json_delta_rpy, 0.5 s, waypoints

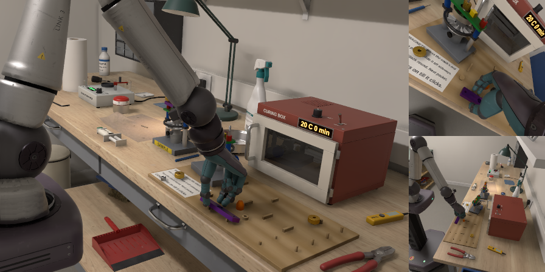R 459 -40 31, -16 0 -99, 99 0 -16, 30, tips 15 25 124, 24 70 125, 6 69 125, -10 40 66, -21 39 60. Base. Camera -97 -702 456, 58 75 -31, 80 -59 7

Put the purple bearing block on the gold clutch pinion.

{"arm": {"position": {"x": -1.1, "y": 1.0, "z": -5.2}, "rotation": {"roll": -0.2, "pitch": 0.3, "yaw": 0.0}, "grip": 0.25, "thumb": {"thumb_x": 0.0, "thumb_y": 4.0, "thumb_z": 0.0}, "index": {"index_x": -0.1, "index_y": -3.9, "index_z": -0.1}, "middle": {"middle_x": 0.0, "middle_y": -5.0, "middle_z": 0.0}, "ring": {"ring_x": 0.0, "ring_y": 0.0, "ring_z": 0.1}, "little": {"little_x": 1.0, "little_y": 0.1, "little_z": -0.1}}}
